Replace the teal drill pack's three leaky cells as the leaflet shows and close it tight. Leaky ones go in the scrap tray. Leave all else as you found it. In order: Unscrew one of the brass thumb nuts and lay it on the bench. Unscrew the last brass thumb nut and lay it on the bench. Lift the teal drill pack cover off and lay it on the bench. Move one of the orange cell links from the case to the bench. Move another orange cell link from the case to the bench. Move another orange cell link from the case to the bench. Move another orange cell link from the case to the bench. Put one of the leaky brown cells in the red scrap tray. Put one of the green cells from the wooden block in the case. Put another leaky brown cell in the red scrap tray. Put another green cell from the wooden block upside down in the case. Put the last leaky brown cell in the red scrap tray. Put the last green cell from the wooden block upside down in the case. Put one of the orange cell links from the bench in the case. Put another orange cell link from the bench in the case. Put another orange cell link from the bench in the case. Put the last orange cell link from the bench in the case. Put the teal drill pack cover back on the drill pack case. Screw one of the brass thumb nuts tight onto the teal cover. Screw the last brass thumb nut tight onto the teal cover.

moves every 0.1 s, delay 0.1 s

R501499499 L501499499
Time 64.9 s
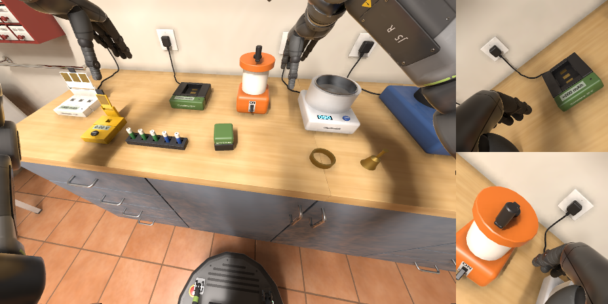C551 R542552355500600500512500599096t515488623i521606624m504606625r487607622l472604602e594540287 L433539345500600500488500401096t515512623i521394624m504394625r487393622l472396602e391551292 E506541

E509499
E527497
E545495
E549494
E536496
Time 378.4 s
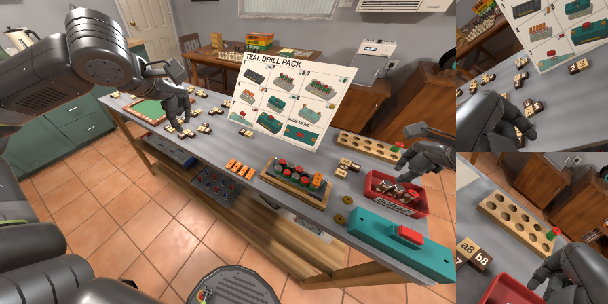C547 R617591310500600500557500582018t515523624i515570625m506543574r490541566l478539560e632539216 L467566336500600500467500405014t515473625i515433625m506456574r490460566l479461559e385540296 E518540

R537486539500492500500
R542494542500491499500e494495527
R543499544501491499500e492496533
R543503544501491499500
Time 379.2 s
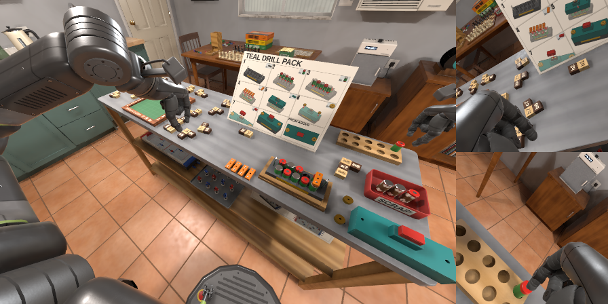C547 R645589339499600500539501592018t515523624i515570625m506543574r490541566l478539560e625540240 L467565336500600500467500405014t515473625i515433625m506456574r490460566l479461559e385540296 E518540

R515506515
R508504507
hold
hold
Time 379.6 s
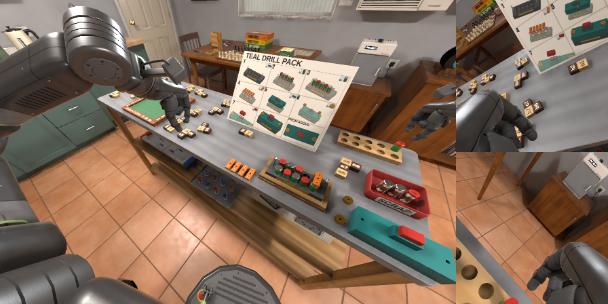C547 R651591345500600500536500593018t515523624i515570625m506543574r490541566l478539560e623543246 L467565335500600500467500405014t515473625i515433625m506456574r490460566l479461559e385540296 E518540

hold
R500507500
R500515500
R500523500
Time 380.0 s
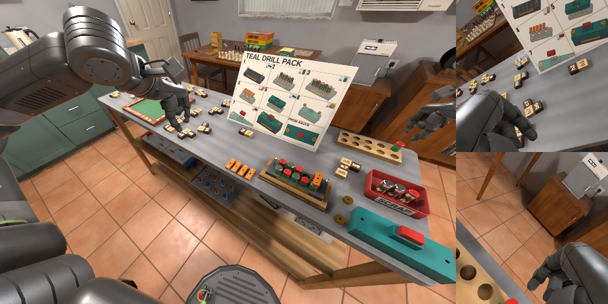C547 R651593345500600500536500593018t515523624i515570625m506543574r490541566l478539560e623543246 L467565336500600500467500405014t515473625i515433625m506456574r490460566l479461559e385540296 E518540

R500525500e500508501
R501524499
R500519499
R500511499
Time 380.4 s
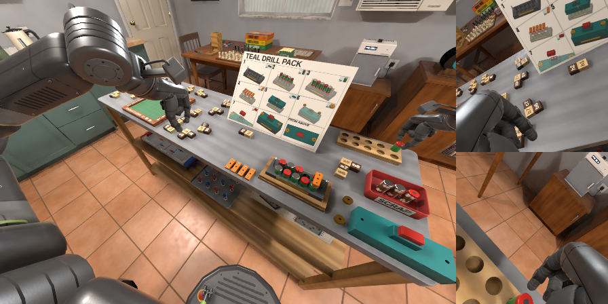C547 R652603345500600500536500593018t515523624i515570625m506543574r490541566l478539560e623548247 L467566336500600500467500405014t515473625i515433625m506456574r490460566l479461559e385540296 E518540

R499504499
hold
hold
hold
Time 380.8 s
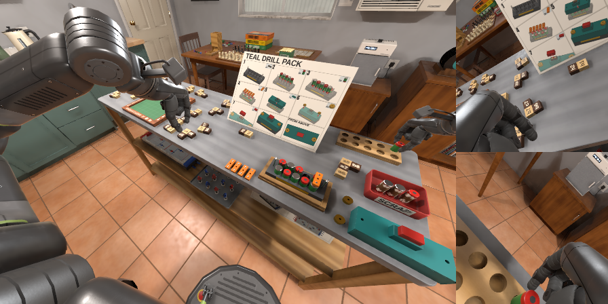C547 R651605345500600500536500593018t515523624i515570625m506543574r490541566l478539560e623548247 L467566336500600500467500405014t515473625i515433625m506456574r490460566l479461559e385540296 E518540

Rt500504500i500496500
hold
Ri500496500
Rt500503500i500496500
Rt500503500i500496500
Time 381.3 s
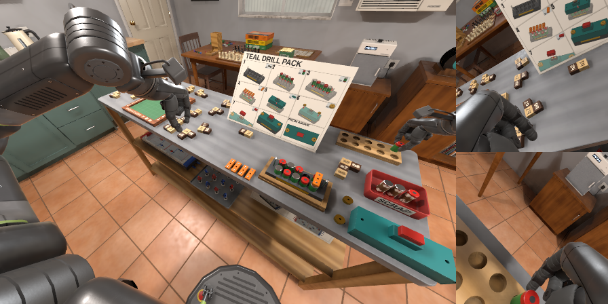C547 R652605345500600500536500593013t515527624i515566625m506543574r490541566l478539560e623548247 L467566336500600500467500405014t515473625i515433625m506456574r490460566l479461559e385540296 E518540

Rt500503500i500495500
Rt500503500i500497500
Rt500499500
Rt501506499i501492498m500500499r500500499l501500499
Rt501513496i502486495m500500497r500500497l501500497
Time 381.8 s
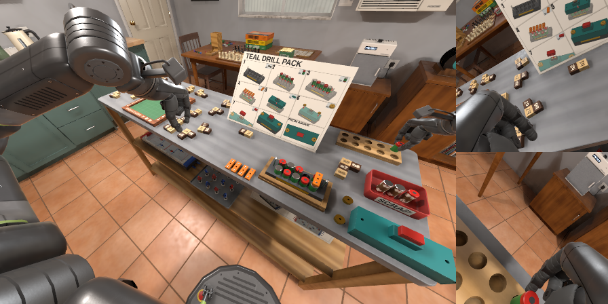C547 R652604345500600500536500593010t515529624i515564626m506543574r490541566l478539560e623548247 L467566336500600500467500405014t515473625i515433625m506456574r490460566l479461559e385540296 E518540

Rt501517495i502483494
Rm500500497r500500497l501500497
Rt502517495m500500497r500500497l501500497
Rm500500497
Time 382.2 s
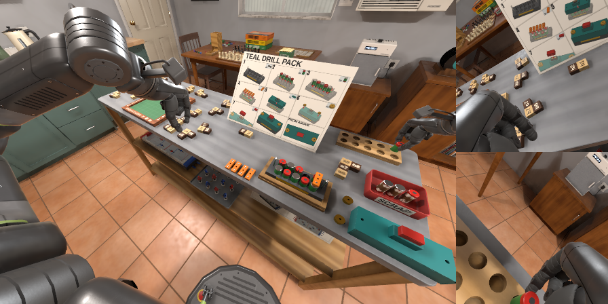C547 R651605345500600500536500593008t515530624i515562625m506543571r490540562l479539556e623548247 L467566336500600500467500405014t515473625i515433625m506456574r490460566l479461559e385540296 E518540

Rm500500497r500500497l500500498
hold
Rm500500497r500500497l500501498
R500497499 L501499499499500499500t500502500i500498500
R500491499t501517495m500500497r499501498 L507499498499499497500t500503500i500497500
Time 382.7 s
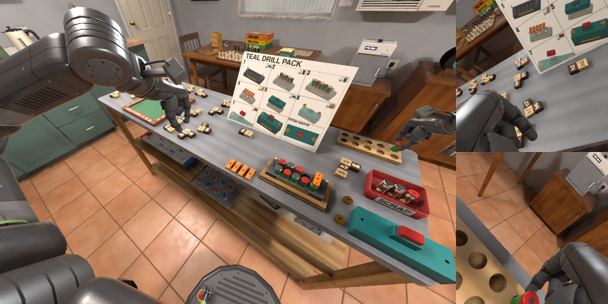C547 R651605345500600500536500593007t515530624i515562625m506544567r491540559l479539553e623548247 L467566336500600500467500405014t515473625i515433625m506456574r490460566l479461559e385540296 E518540

R500483499m500500497l500501499 L515500497498499493500
R499475500 L525501496497499486500
R499470499m500501498r500501499l500501499 L534502495495499479500
R498467499500499502500 L541502494494498472500
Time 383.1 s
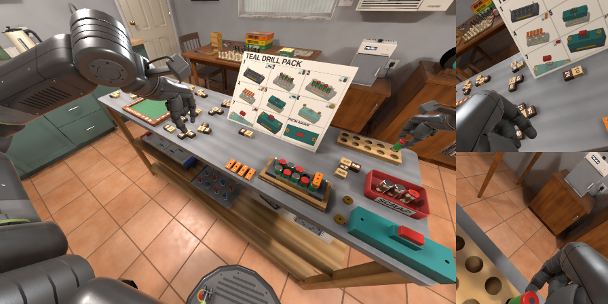C547 R652599345500600500536500593007t515530624i515562625m506544563r490541557l479541552e623545246 L474566335512599497469501405019t515476625i515430626m506456574r490460566l479461559e386541298 E518540

R495464497501499505500 L545503494492497467500
R486463494503499511500r500501499e502488493 L545505494492496464500e494515499
R475461489504498516500e505487485 L544506495491496462500
R463465485505498520500 L543506494492496462500
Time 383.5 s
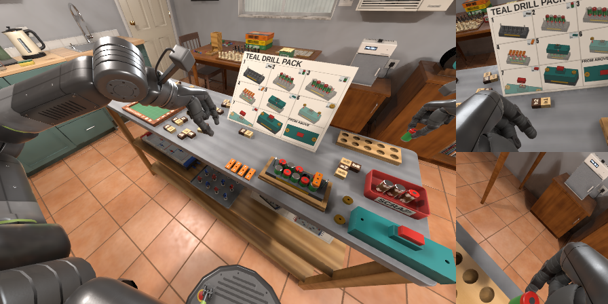C547 R649587344494600502535500594008t515530624i515562625m506545562r490542556l478541551e623542245 L491567332546588489472503404019t515476625i515430626m506456574r490460566l479461559e386545298 E518540

R455470483506497523500 L542507494492497462500
R451479482506497525500 L542508494492497463500
R452484482506497526500 L542508494492497465500
R451489482506497527500 L544507493492497467500
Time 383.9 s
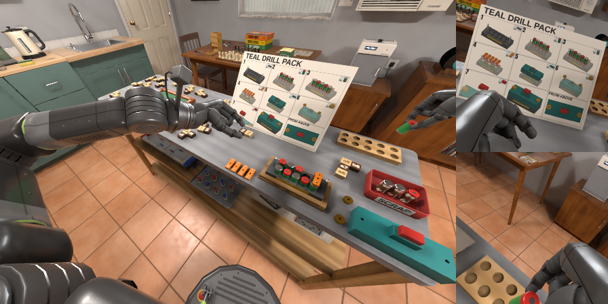C547 R633576339467594509532502595008t515530624i515562625m506545562r490542556l478541551e627541236 L508568331581556484478504402019t515476625i515430626m506456574r490460566l479461559e386553300 E518540

R451492483507497528500 L546507491493498468500
R449494483507497529500e509517474 L545506491493498470500
R446495482508496531500e508518475 L542505492494498474500e546582509
R443497481508496532500 L534502495496497481500e544574500
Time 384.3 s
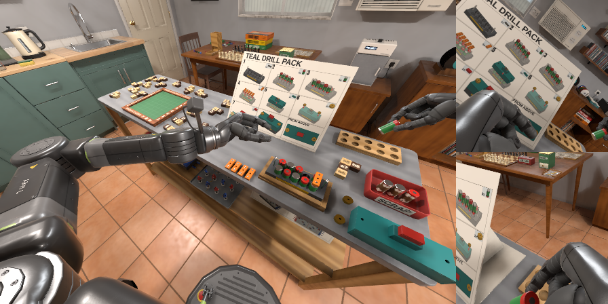C547 R614572334437576515527504596008t515530624i515562625m506545562r490542556l478541551e631546226 L526570327597518482482501402019t515476625i515430626m506456574r490460566l479461559e397573308 E518540

R442498482508496531500 L525501497498498489500e535551497
R441500483507497530500 L515499498e522526499
R439502484507497530500e502531488 Le511510501
R440503486507497528500e500538493
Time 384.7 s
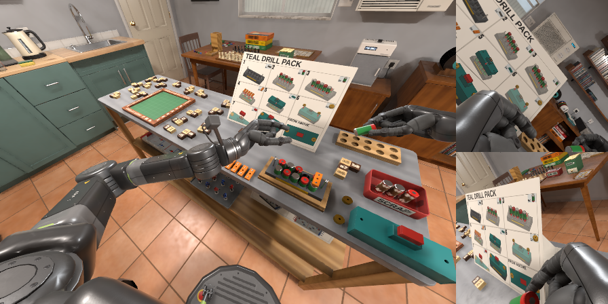C547 R591570328412544518521503598008t514530624i515562625m506545562r490542556l478541551e633554217 L537570326599500484484500401019t515476625i515430626m506456574r490460566l479461559e411593308 E518540

R440504487506497525500e497545499 L499500500
R444502490505498521500e495543503
R450502492504498517500e493541507
R460501496503499512500e492534509
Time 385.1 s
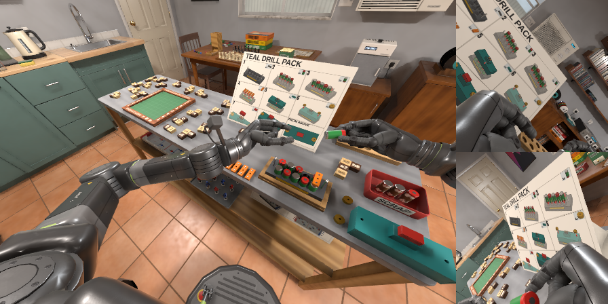C547 R569570323402512517517501599008t514530624i515562625m506545562r490542556l478541551e632569216 L537570326599500484484500401019t515476625i515430626m506456574r490460566l479461559e412594308 E518540

R471500499502499507500e493524510
R481499500e495513508
Re498505504
hold
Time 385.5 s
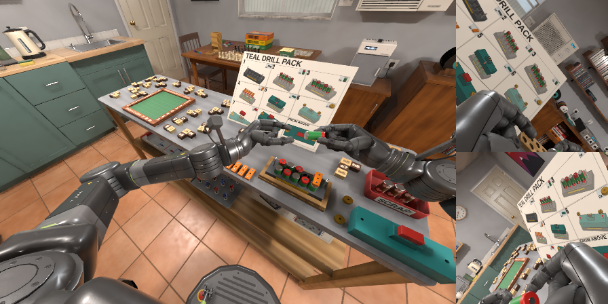C547 R557570323401500516516500599008t514530624i515562625m506545562r490542556l478541551e630578219 L537570326599500484484500401019t515476625i515430626m506456574r490460566l479461559e412594308 E518540

L499499499
hold
Rt503517495i503484495l500501500
R499499500
L498499500
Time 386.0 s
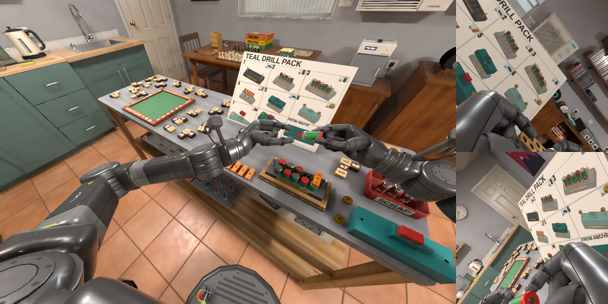C547 R557570323401500515515500599008t515531624i516562625m506545562r490542556l478542551e630579220 L537570326599500484484500401019t515476625i515430626m506456574r490460566l479461559e412594308 E518540

L497499500
hold
hold
hold
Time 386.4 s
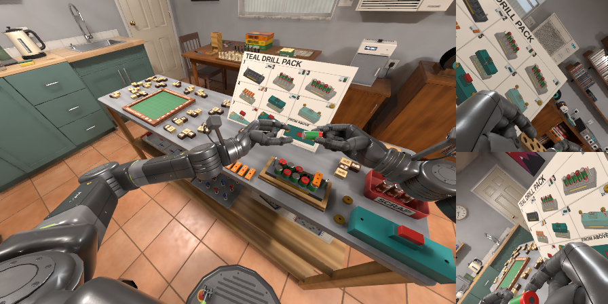C547 R557570323401500515515500599008t515531624i516562626m506545562r490543556l478542551e630579220 L537570326599500484484500401019t515476625i515430626m506456574r490460566l479461559e411594308 E518540

L506500498
L512501497
L519501496
L521501496e523506507
L519500496
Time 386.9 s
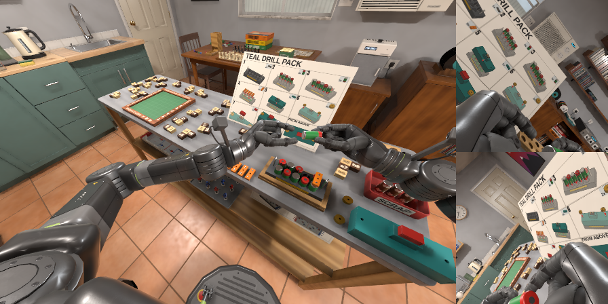C547 R557570323401500516516500599008t515531624i516562626m506545562r490543556l478542551e630579220 L541571326599500484484500401019t515476625i515430626m506456574r490460566l479461559e415596309 E518540

L514499497
L508498498
hold
hold
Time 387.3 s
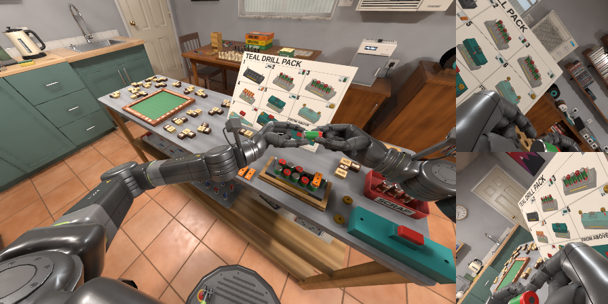C547 R557570323401500515515500599008t515531624i516562626m506545562r490543556l478542551e630579220 L547571325599500484484500401019t515476625i515430626m506456574r490460566l479461559e422597311 E518540

hold
Lt500496500i500503500
Lt500494500i500506500
Lt500494500
Lt500495500i500506500
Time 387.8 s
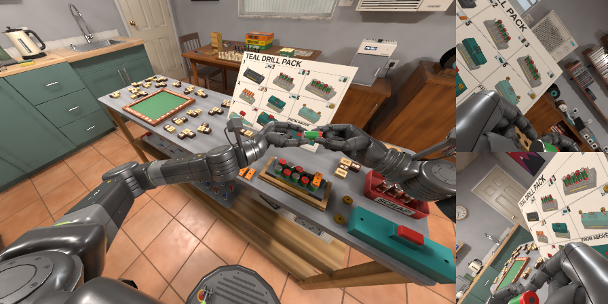C547 R557570323401500515515500599008t515531624i516562626m506545562r490543556l478542551e630579220 L547571325599500484484500401013t515472625i515434626m506456574r490460566l479461559e422597311 E518540

Lt500500499i500506500
Lt500501500i501506500
Lt500493498i501506498m500500499r500500499
Lt501485496i502511496m500500497r500500497l500500498
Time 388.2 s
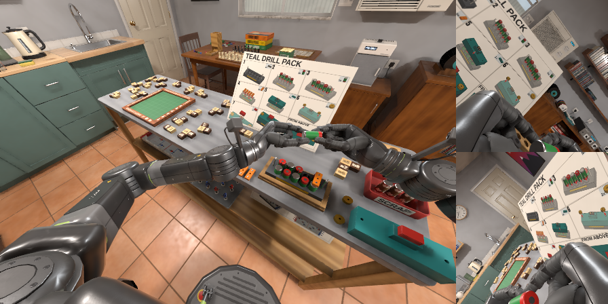C547 R557570323401500515515500599008t515531624i516562626m506545562r490543556l478542551e630579220 L547571325599500484484500401011t515473625i515438626m506456574r490460566l479461559e422597311 E518540

Lt502479494i503515494
Lm500500497r500500497l501500497
Li502516494m500500497r500500497
Lt502483495m500500497r500500497l501499498
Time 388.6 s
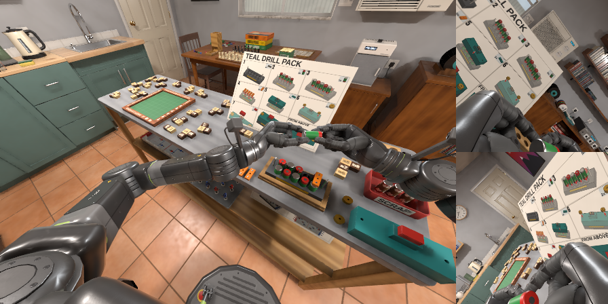C547 R557570323401500516516500599008t515531624i516562626m506545562r490543556l478542551e630579220 L547571325599500484484500401008t515469624i517438626m506456571r490460563l479461557e422597311 E518540

Rt504516495 Lm500500497r500500497l500500498
hold
Rt502508498i501491498 Lm500500497r500499497l500500498
Rt499500500i500500501
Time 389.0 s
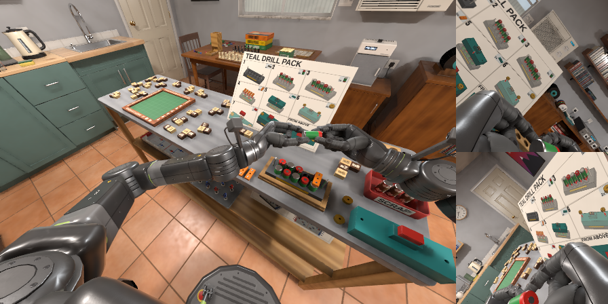C547 R557570323401500516516500599008t516531624i516562626m506545562r490543556l478542551e630579220 L547571325599500484484500401008t516470624i515438625m507456568r490460560l479461554e422597311 E518540

Rt499499500i500501500 Lm500500497r500499498l500499498
R499499499t499498500i500501499
Rt500498500i500501499 Lt501482494m500499497r500499498
Rt500497500i500502500
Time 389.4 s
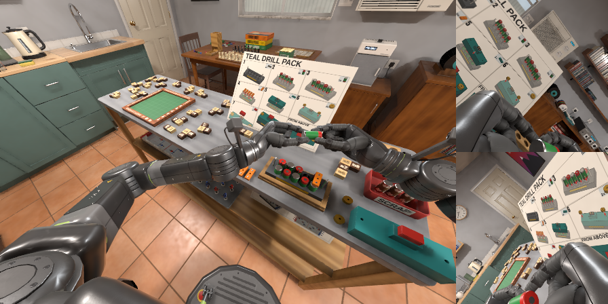C547 R557570323401500516516500599011t515529624i516565626m506545562r490543556l478542551e630579220 L547571325599500484484500401008t516470624i515438625m507456564r490459557l478460552e422597311 E518540

Rt500493500i500508500m500499504r500500503l501498502 Lr499499499l500499499
Rm500498507r500499504l500499503
Ri499505500m500498507r500497504l501498506
Ri499501500m500500506r500498505l500499504
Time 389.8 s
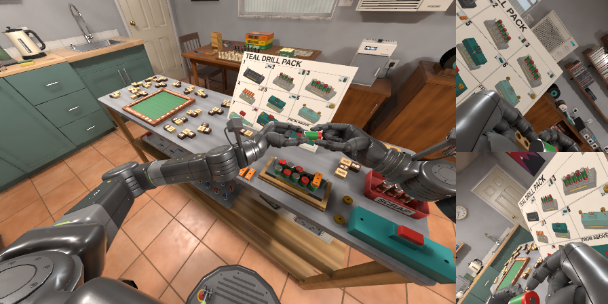C547 R557570323401500515515500599020t515522624i516572626m506543568r490542559l478541553e630579220 L547571325599500484484500401008t515469624i515438625m507455562r490458556l478459551e422597311 E518540

Rm500501505r500500504
Rr500500504l500500502
hold
R500499499r500500502l500500502e499505499
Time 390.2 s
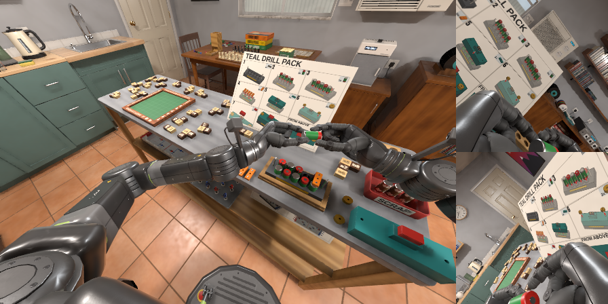C547 R557570323401500515515500599021t515522624i515573626m507543573r490540564l478540558e630579220 L547571325599500484484500401008t515469624i515438625m507455562r490458556l478459551e422597311 E518540

Rm500500501e498507499
R500499499
R500498499l501499501
R501499499
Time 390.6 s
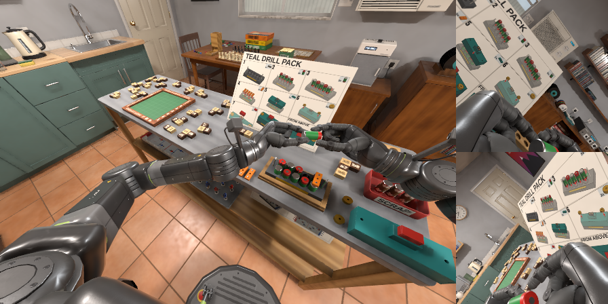C547 R557571323401500516516500599021t515522624i515573626m507543574r490540566l478540559e629580219 L547571325599500484484500401008t515469624i515438625m507455562r490458556l478459551e422597311 E518540

R505499498e499507497
R511499497e498511494
R519499496e497512491
R525498496e497510489
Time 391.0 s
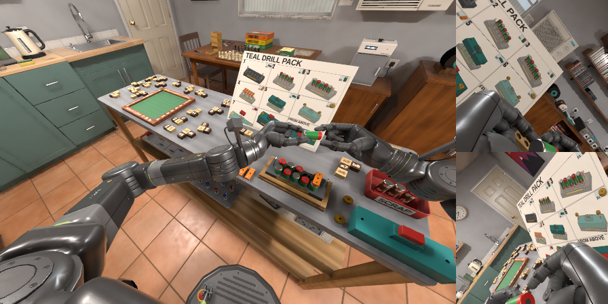C547 R561570322401500516516500599022t515522624i515573626m507543574r490540566l479539560e629583217 L547571325599500484484500401008t515469624i515438625m507455562r490458556l478459551e422597311 E518540

R530498494499501496500
R533497492496502488500
R535495489493504478500 L495499500
R535494486491505470500 L488499501
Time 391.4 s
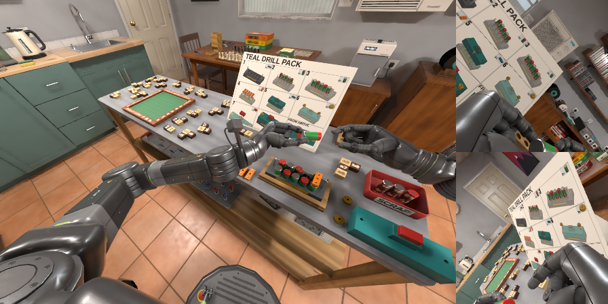C547 R572571320402510517517502598022t515522624i515573626m507543574r490540566l479539560e629582213 L547571325599500484484500401008t515469624i515438625m507455562r490458556l478459551e422598311 E518540

R533493483490506466500 L484498501502501502500
R530494482489506465500 L487498499504503505500
R528494482488507464500 L495497497508507509500
R526495482488507464500 L504497495511510513500
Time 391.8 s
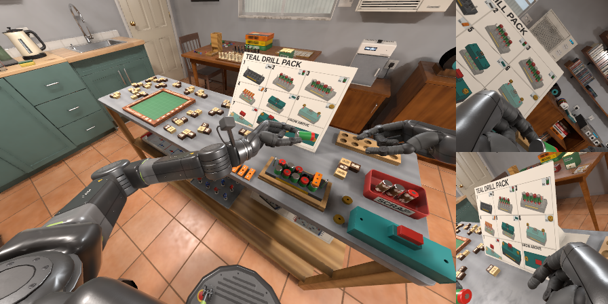C547 R585571314416551520526506596022t515521624i515573626m507543574r490540566l479539560e633566207 L543571325598504482482503402008t515469624i515438625m507455562r490458556l478459551e417595311 E518540

R525495482488507464500 L511497494516513517500t503483495i503517494r500499500e499444523
R523496482488506465500 L514497493519516521500e505429524
R523496481488506465500 L515498493521518524500e510416522
R523496481489505466500 L515498494522518525500e516407515
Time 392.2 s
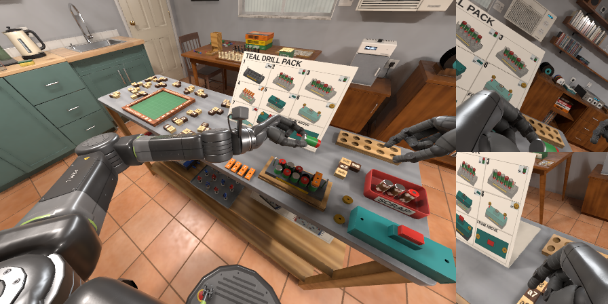C547 R596570307450585515538507592022t515521624i515573626m507543574r490540566l479539560e633560207 L547572322590531469462516409008t516469624i515438625m507455562r490457556l478458551e417576318 E518540

R523497481490505468500 L514499493523518525500e524408508
R522498482491504471500 L515499493524519526500e532409500
R519500484492503477500 L514501492523519525500e540406489
R513499489494502484500e500492502 L513500494521517523500e545411481
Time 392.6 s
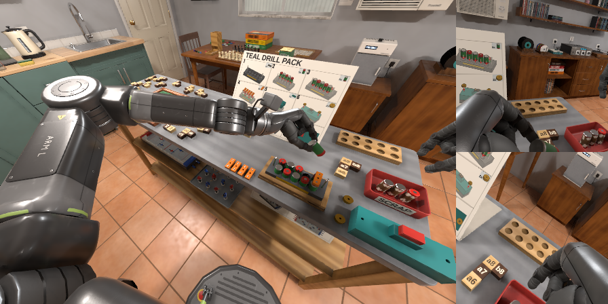C547 R608570299490599504547501588022t515521624i515573626m507543574r490540566l479539560e633556211 L552574319561571465432524431008t516469624i516438625m507455562r490457556l478458551e429534321 E518540

R509500492496501490500 L511502496520514521500e540440483
R505499495498500494500 L511504495520515522500e536472492
L511509492521518524500
L511511491521519525500
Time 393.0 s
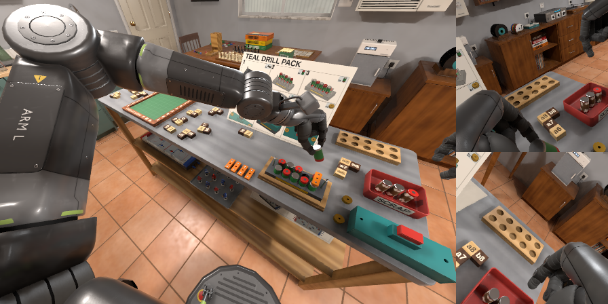C547 R611571297500600501548500588022t515521624i515573626m507543574r490540566l479539560e633555212 L555577319536590475416520449008t516469624i516438625m507455562r490457556l478458551e439519317 E518540

L510513492521518524500
L507514494518515520500
L504512496514511514500
L501514498508506508500e519496495
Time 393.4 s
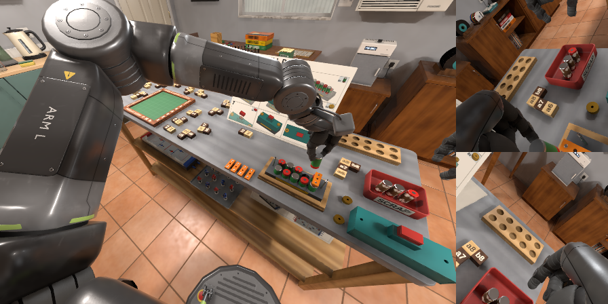C547 R611571297500600500548500588022t515521624i515573626m507543574r490540566l479539560e633555212 L558583317503600496404502473008t516469624i516438625m507455562r490457556l478458551e456518315 E518540

L499514499504503504500e511498497
L498511499e506502500
hold
L499500499
